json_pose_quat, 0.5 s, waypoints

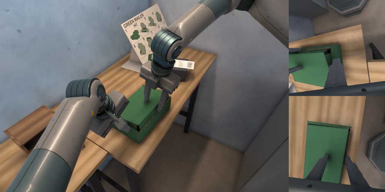R 602 -95 99, 18 -1 -98, -98 4 -18, 53. L 631 44 78, -1 -39 -92, 4 92 -39, 0. Base. Camera 353 309 574, 43 -60 -67, -83 -56 -3
{"right": {"position": [0.602, -0.095, 0.099], "rotation": [0.060, -0.689, 0.719, -0.066], "gripper": 0.053}, "left": {"position": [0.631, 0.044, 0.078], "rotation": [0.003, -0.022, -0.980, 0.199], "gripper": 0.000}, "base": [0.000, 0.000, 0.000]}

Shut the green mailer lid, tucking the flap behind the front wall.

{"right": {"position": [0.595, -0.096, 0.081], "rotation": [0.002, -0.692, 0.722, -0.002], "gripper": 0.066}, "left": {"position": [0.631, 0.044, 0.069], "rotation": [0.005, -0.021, -0.981, 0.192]}}
